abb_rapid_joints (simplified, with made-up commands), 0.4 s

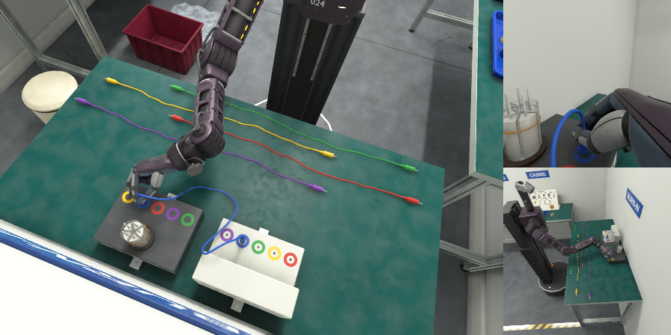R joints 40 19 -25 68 -33 -70 118, 676 -319 81, 73 -17 -66, 4 -95 30, 0, tips 21 37 102, 20 44 106, 5 47 105, -8 33 51, -17 33 46. Torso joints 640. Base. Camera 848 -58 713, -44 -5 -90, -23 97 6
MoveAbsJ [40.2,19.1,-25.2,68.0,-33.2,-70.1,117.7], v10, fine, tool0;
g_MoveTo 0.0;
Set_thumb [20.9,36.9,102.3];
Set_index [20.0,43.8,105.6];
Set_middle [4.6,47.2,105.5];
Set_ring [-8.2,33.3,51.4];
Set_little [-17.4,32.9,46.4];
Set_torso [639.8];
Set_base [0.0,0.0,0.0];

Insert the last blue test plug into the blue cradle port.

MoveAbsJ [40.3,19.3,-24.8,69.2,-32.2,-71.3,115.9], v20, fine, tool0;
g_MoveTo 0.2;
Set_thumb [13.5,34.8,102.8];
Set_index [20.0,46.1,104.8];
Set_middle [4.8,46.3,103.9];
Set_ring [-8.2,33.2,53.3];
Set_little [-17.8,32.9,46.3];
